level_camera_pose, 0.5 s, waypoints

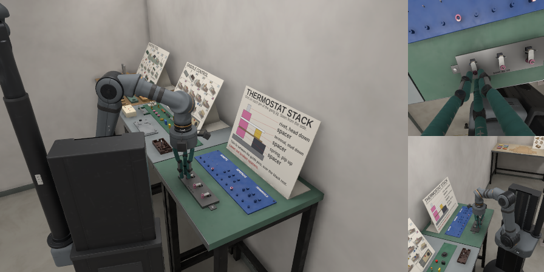R -81 675 934, 0 100 0, 85 0 -53, 16. Base. Camera 713, -1 48 88, 100 1 0
R480669483500600500585500447016 B500500500

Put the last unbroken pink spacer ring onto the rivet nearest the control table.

R480667483500600500585500447030
